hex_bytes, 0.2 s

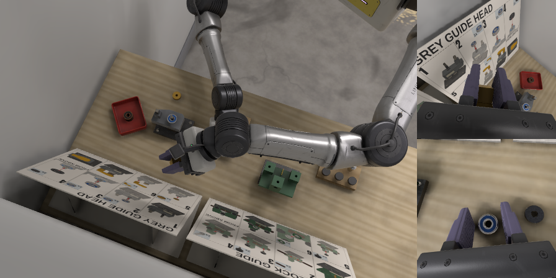R 43 1215 366, -3 64 -76, -100 -1 4, 42. L -93 916 249, -81 56 -21, -25 0 97, 22. Camera 1237, 0 95 32, 100 0 0

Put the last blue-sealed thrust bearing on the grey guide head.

8077FA7FB800800800FB1800800800800800800FF2
